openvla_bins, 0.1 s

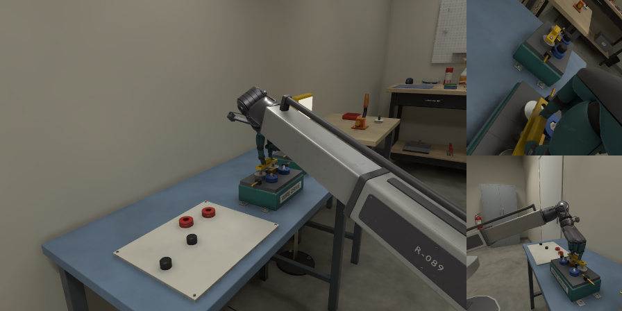R 113 9 1038, 3 95 31, 59 -26 76, 12, tips 15 22 122, 15 68 123, 7 32 71, -8 28 65, -17 31 56. Base. Camera 1255, -2 -95 -31

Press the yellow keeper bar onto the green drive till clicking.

128 129 129 128 128 128 0 128 128 128 128 128 128 128 128 128 128 128 128 128 128 128 128 128 128
